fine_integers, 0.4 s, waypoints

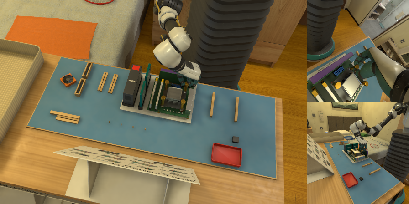R 442 -311 110, 3 -1 -100, -6 100 -2, 11, tips 15 33 124, 23 58 125, 6 60 125, -10 42 59, -22 41 54. Base. Camera 1174 -599 1113, -54 12 -83, 14 99 5
44203,-31111,11022,-879,31091,-228,1113,1519,3285,12444,2340,5798,12498,633,5999,12513,-958,4160,5903,-2155,4058,5380,0,0,0

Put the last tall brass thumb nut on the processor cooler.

44203,-31111,10622,-877,31308,-498,0,1531,3744,12344,2277,5750,12456,621,5622,12343,-977,4139,5936,-2086,4046,5325,-25,-68,-3
